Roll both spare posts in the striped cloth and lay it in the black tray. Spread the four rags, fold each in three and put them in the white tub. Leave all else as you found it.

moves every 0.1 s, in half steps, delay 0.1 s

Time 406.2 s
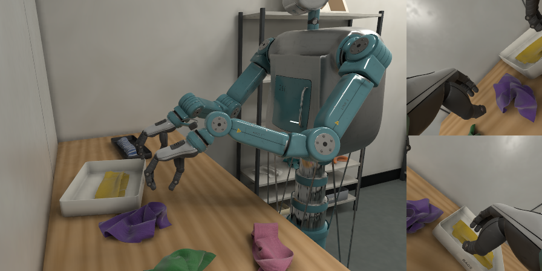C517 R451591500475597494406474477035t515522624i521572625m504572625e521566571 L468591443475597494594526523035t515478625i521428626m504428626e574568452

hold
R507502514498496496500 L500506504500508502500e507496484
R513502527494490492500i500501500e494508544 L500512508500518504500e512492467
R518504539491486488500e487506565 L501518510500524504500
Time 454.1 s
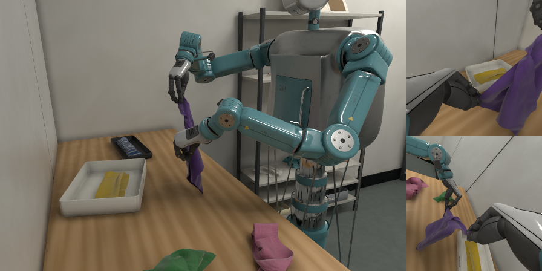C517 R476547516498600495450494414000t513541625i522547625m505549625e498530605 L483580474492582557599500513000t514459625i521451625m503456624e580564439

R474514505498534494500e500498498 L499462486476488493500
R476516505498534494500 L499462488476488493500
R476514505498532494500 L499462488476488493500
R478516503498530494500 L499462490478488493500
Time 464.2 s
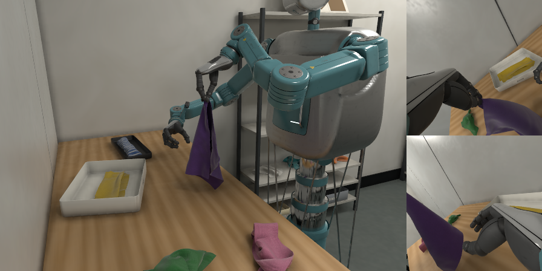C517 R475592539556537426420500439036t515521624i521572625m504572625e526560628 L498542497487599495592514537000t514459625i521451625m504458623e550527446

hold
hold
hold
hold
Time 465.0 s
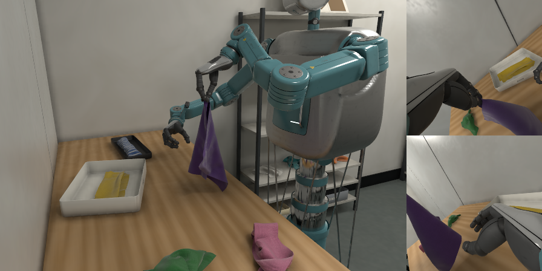C517 R475592539556537426420500439036t515521624i521572625m504572625e526560628 L498542497487599495592514537000t514459625i521451625m504458623e550527446

hold
hold
hold
hold
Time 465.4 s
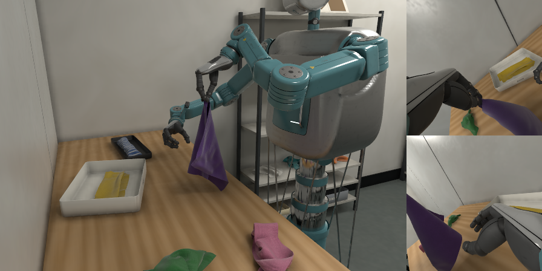C517 R475592539556537426420500439036t515521624i521572625m504572625e526560628 L498542497487599495592514537000t514459625i521451625m504458623e550527446

hold
hold
hold
hold
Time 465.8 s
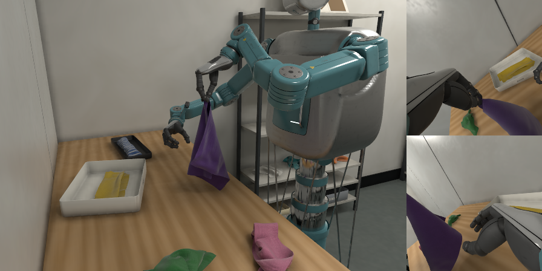C517 R475592539556537426420500439036t515521624i521572625m504572625e526560628 L498542497487599495592514537000t514459625i521451625m504458623e550527446

hold
hold
hold
hold
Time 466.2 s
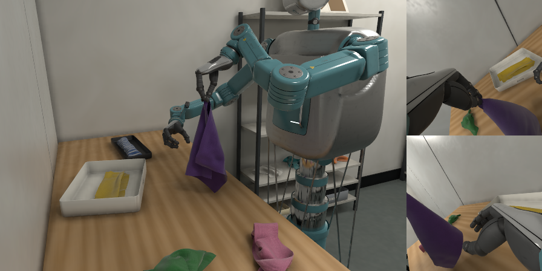C517 R475592539556537426420500439036t515521624i521572625m504572625e526560628 L498542497487599495592514537000t514459625i521451625m504458623e550527446

hold
hold
hold
hold
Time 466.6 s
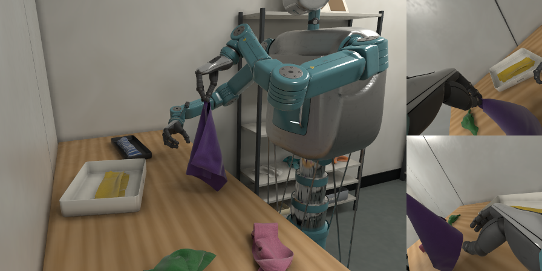C517 R475592539556537426420500439036t515521624i521572625m504572625e526560628 L498542497487599495592514537000t514459625i521451625m504458623e550527446

hold
hold
hold
hold
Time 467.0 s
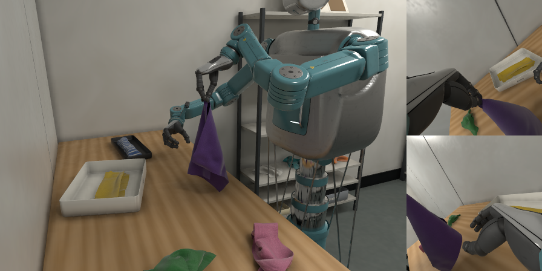C517 R475592539556537426420500439036t515521624i521572625m504572625e526560628 L498542497487599495592514537000t514459625i521451625m504458623e550527446

hold
hold
hold
hold
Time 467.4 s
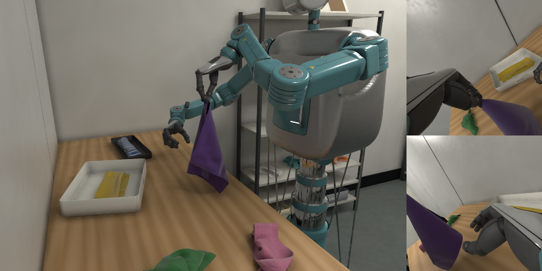C517 R475592539556537426420500439036t515521624i521572625m504572625e526560628 L498542497487599495592514537000t514459625i521451625m504458623e550527446

hold
hold
hold
hold
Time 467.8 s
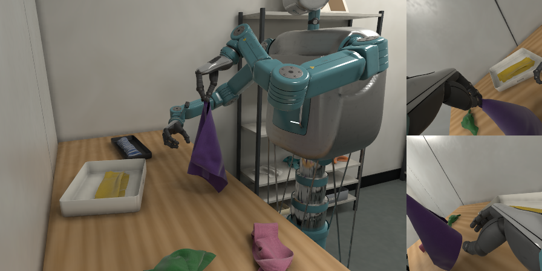C517 R475592539556537426420500439036t515521624i521572625m504572625e526560628 L498542497487599495592514537000t514459625i521451625m504458623e550527446

hold
hold
hold
hold
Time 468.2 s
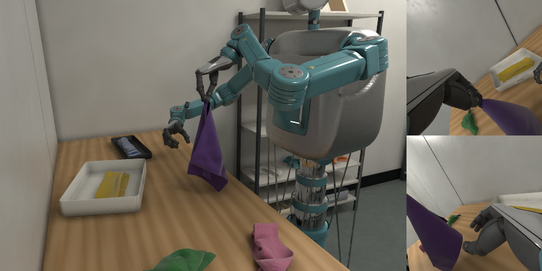C517 R475592539556537426420500439036t515521624i521572625m504572625e526560628 L498542497487599495592514537000t514459625i521451625m504458623e550527446

hold
hold
hold
hold
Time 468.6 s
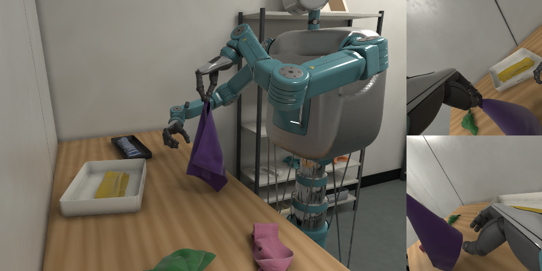C517 R475592539556537426420500439036t515521624i521572625m504572625e526560628 L498542497487599495592514537000t514459625i521451625m504458623e550527446

hold
hold
hold
hold
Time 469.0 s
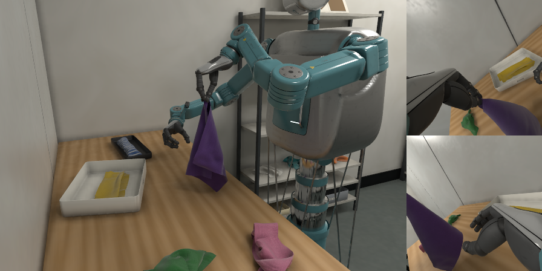C517 R475592539556537426420500439036t515521624i521572625m504572625e526560628 L498542497487599495592514537000t514459625i521451625m504458623e550527446

hold
hold
hold
hold
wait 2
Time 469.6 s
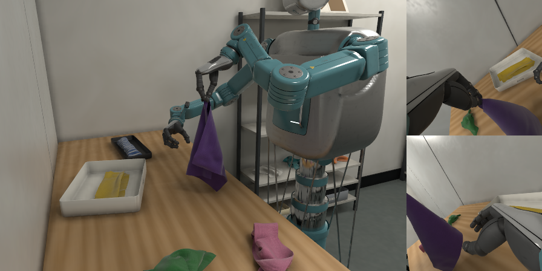C517 R475592539556537426420500439036t515521624i521572625m504572625e526560628 L498542497487599495592514537000t514459625i521451625m504458623e550527446

hold
hold
hold
hold
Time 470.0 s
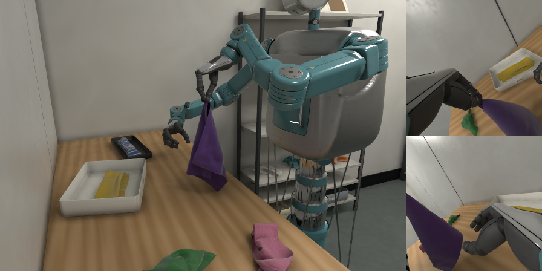C517 R475592539556537426420500439036t515521624i521572625m504572625e526560628 L498542497487599495592514537000t514459625i521451625m504458623e550527446

hold
hold
hold
hold
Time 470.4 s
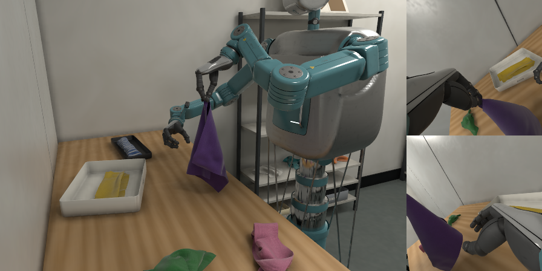C517 R475592539556537426420500439036t515521624i521572625m504572625e526560628 L498542497487599495592514537000t514459625i521451625m504458623e550527446

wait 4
R500496492500502500500 L500498498498506500500
R501492484 L500498498498512500500e507486482
R501490476500504500500 L500498496500516498500e511476471
R501490472500504500500 L498496496502520498500e512470469
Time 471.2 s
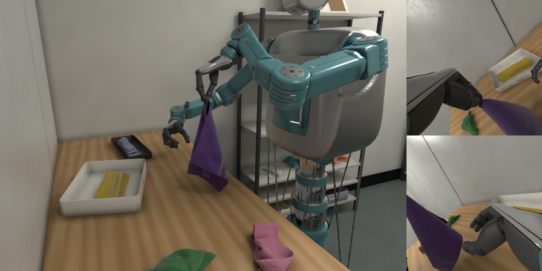C517 R475591538555537426420500440036t515521624i521572625m504572625e526560627 L498542497487599495593514533000t514459624i521451625m504458623e550526444

R500488470502506500500 L498496496500522498500e514472467
R500486470502506500500 L500496496500522498500
R502486470502506502500 L500496496500524498500
R502486468500504502500 L498498496502524498500
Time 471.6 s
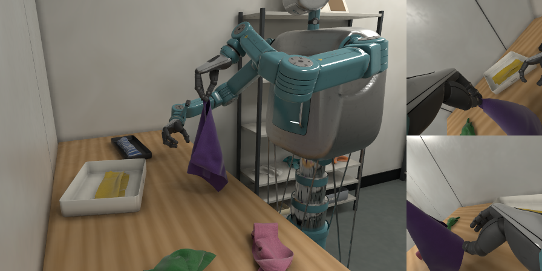C517 R475589532553538424418501443036t515521624i521572625m504572625e525560627 L498541496487599496597513519000t514458624i521451625m504457623e553521438

R502484466500506500500 L498496496502524498500
R502484464500506500500 L498496496500526498500
R502484466500506500500 L498496496500526498500
R502484466502506502500e484488493 L498496496500526498500
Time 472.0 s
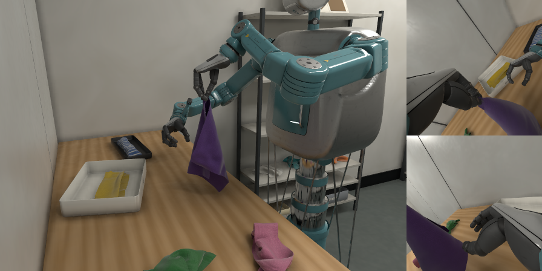C517 R475586525549539422416500446036t515521624i521572625m504572625e523560625 L497540495489599499599511502000t514458624i521451625m503457623e556522434

R500484466502506502500e482486493 L498496496500526498500
R500486466500506500500e483488491 L498496496500526498500
R502488466500504500500e485492489 L500496496502524498500
R502486468502504500500 L500498494502522498500
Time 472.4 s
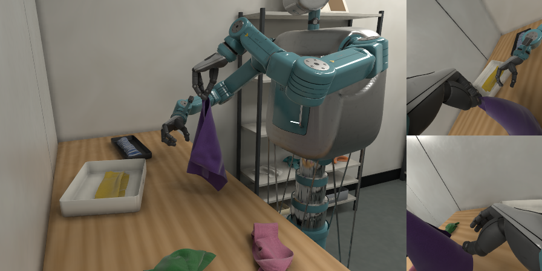C517 R475583517546540421413500450036t515521624i521572625m504572625e520558623 L497539495490599501598510483000t514458624i521451625m503457624e558522431

R501486472502506500500 L498498496500522500500
R501488474500506502500 L498496496500520500500
R501490476500504502500 L498496498500518498500
R501490480 L500498498500516498500
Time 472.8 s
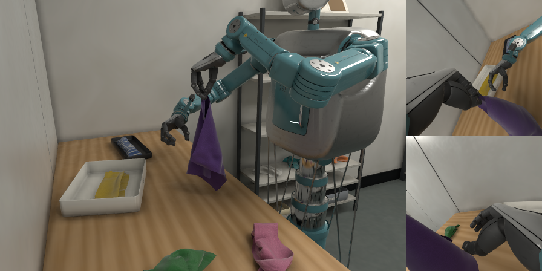C517 R476580511543540419412500453036t515521624i521572625m504572625e517555621 L497539494491600503594509468000t514458624i521451625m503456624e560523429

R501494488500502500500
hold
R500500500
hold
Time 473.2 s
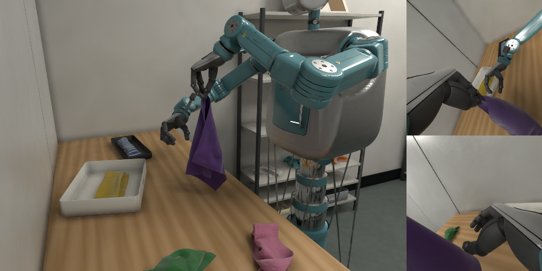C517 R476579508542541419411500454036t515521624i521572625m504572625e515554620 L497539494492600503592509462000t514458624i521451625m503456624e561523428

hold
hold
hold
hold
R502502500500494500500 L502500508500504500500
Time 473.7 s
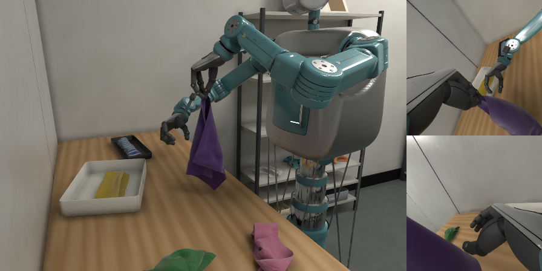C517 R476579508542541419411500454036t515521624i521572625m504572625e515554620 L497539494492600503592509462000t514458624i521451625m503456624e561523428

R504504500500488500500 L505502514500506500500
R506504500500482500500 L507504520500506500500
R508504502500480500500 L509504522500506500500
R508502502500480500500 L511502523500506500500
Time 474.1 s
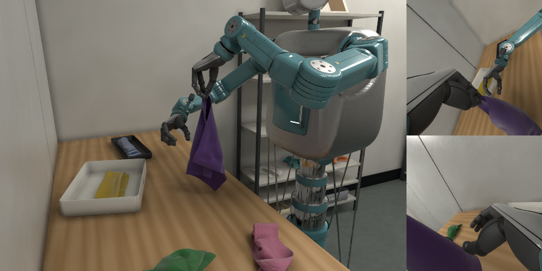C517 R477579508548541422415500448036t515521624i521572625m504572625e516556618 L498539496492600503591509459000t514458624i521451625m503456624e560523429

R510504501500478500500 L511502525500508500500
R510504501500476500500 L511504527500508500500
R510504499500476500500 L512504529500508500500
R510504499500476500500 L512504529500508500500
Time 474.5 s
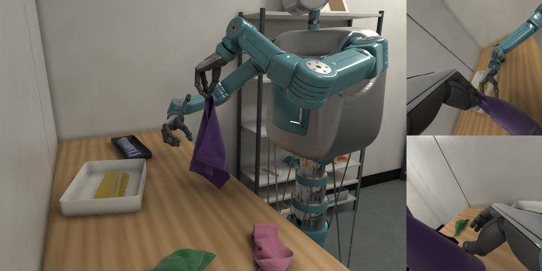C517 R479580509558540429423500437036t515521624i521572625m504572625e515558614 L500539501492600504589509455000t514458624i521451625m503456624e559524431

R512504501500474500500 L512504529500510500500
R512504501500474500500 L514504529500510500500
R510504499500474500500 L514504529500510500500
R512506499502474500500 L512504529500508500500
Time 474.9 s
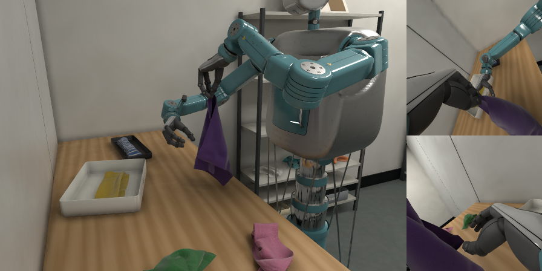C517 R482581510571540442437500422036t515521624i521572625m504572625e513558607 L502540508492600504585509449000t514458624i521451625m503456624e557524433

R512504499500474500500 L512504529500508500500
R512504499500476500500 L511504527500508500500
R510504499500478500500 L511502525502508500500
R510504499500480500500 L509502526502508500500
